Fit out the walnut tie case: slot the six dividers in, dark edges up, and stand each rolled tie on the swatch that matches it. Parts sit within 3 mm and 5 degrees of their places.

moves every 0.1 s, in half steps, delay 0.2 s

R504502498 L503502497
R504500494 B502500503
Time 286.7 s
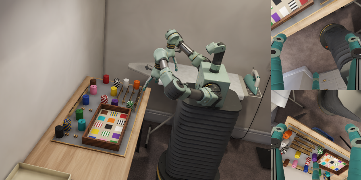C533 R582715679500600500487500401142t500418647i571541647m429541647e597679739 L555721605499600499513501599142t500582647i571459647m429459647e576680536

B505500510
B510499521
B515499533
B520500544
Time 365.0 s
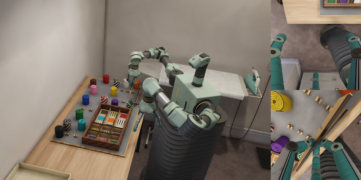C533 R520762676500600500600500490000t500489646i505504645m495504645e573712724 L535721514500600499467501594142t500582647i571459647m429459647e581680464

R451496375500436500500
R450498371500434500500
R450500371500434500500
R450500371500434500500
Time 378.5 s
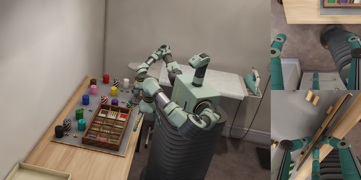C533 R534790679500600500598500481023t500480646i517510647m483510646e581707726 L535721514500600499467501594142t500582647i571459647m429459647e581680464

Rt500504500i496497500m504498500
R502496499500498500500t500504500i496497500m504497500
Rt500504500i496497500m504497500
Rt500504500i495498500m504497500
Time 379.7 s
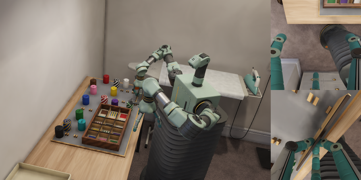C533 R534786679500600499598500481001t500488647i505504646m494504645e583707726 L535721514500600499467501594142t500582647i571459647m429459647e581680464

R496408500500498500500
R481418493500492500500
R468434484500482500500
R453456464500468500500
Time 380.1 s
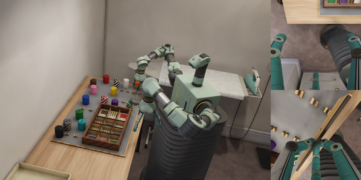C533 R534771679500600500598500482000t500489646i504504646m495504645e586704726 L535721514500600499467501594142t500582647i571459647m429459647e581680464

R444474444500456500500
R437486421500444500500
R436494404500436500500
R436496395500432500500
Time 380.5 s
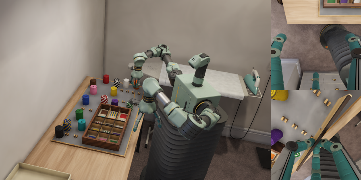C533 R525764673500600500600500501000t500489646i504504646m495504645e576706725 L535721514500600499467501594142t500582647i571459647m429459647e581680464

R438498390501430502500e352572432
R438496390501430502500e358558416
R437496388502428504500
R438496390502428504500
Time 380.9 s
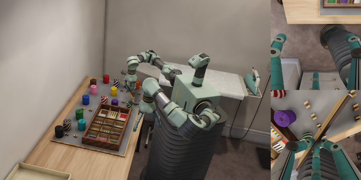C533 R514764656501600500592500539000t500489646i504504646m495504645e552718717 L535721514500600499467501594142t500582647i571459647m429459647e581680464

R438498390503428505500
R438496390503430505500
R438496390503430505500
R440498393502432504500
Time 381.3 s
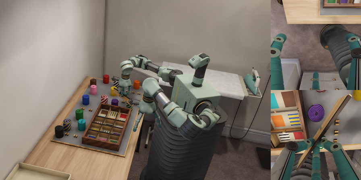C533 R503764637499600501568500573000t500489646i504504646m495504645e531723702 L535721514500600499467501594142t500582647i571459647m429459647e581680464

R445504400502436504500
R454512415503446505500
R465520434503456505500
R478526457501472506500
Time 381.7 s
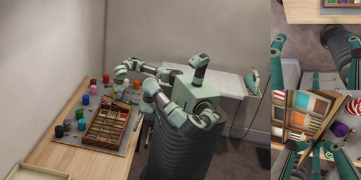C533 R492765620497600501535500594000t500489646i504504646m495504645e518722685 L535721514500600499467501594142t500582647i571459647m429459647e581680464

R489528476500484504500
R498524490
R501516497
hold
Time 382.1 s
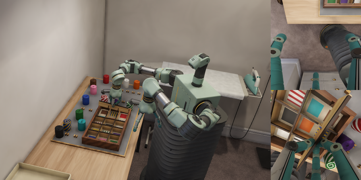C533 R488769612494600502519500598000t500489646i504504646m495504645e513723677 L535721514500600499467501594142t500582647i571459647m429459647e581680464

hold
hold
R502502504498500501500
R503508505496500502500
R503516505
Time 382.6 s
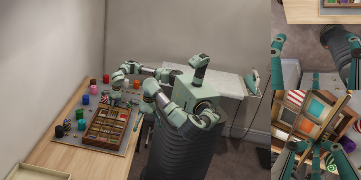C533 R488771612493600501519500598000t500489646i504504646m495504645e513725677 L535721514500600499467501594142t500582647i571459647m429459647e581680464

R503518503
R503518501
R504514498
R506510499
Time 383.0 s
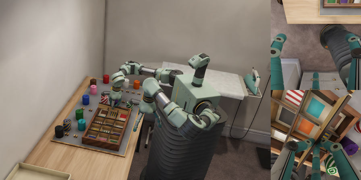C533 R488774613493600500519502598000t500489646i504504646m495504645e514727679 L535721514500600499467501594142t500582647i571459647m429459647e581680464

R508506498
R506504499498500496500
R502504499499500494500
R500508500498500490500
